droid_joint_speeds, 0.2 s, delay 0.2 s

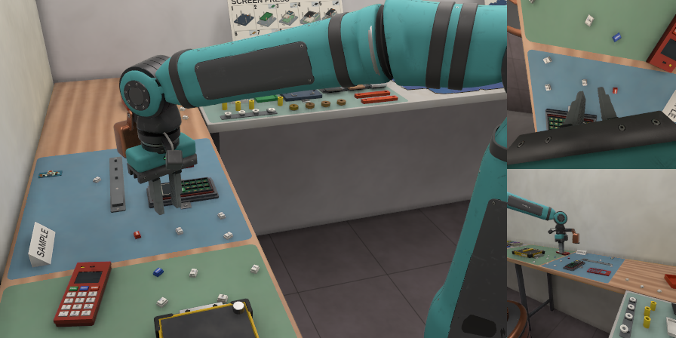R joints 15 -7 114 -1 73 27, 553 -135 892, -1 -1 -100, 66 75 -1, 24. Camera 267 543 1372, 16 -86 -49, -98 -18 0

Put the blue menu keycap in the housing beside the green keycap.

[-0.32, -0.02, 0.18, 0.00, -0.16, -0.25, 0.78]
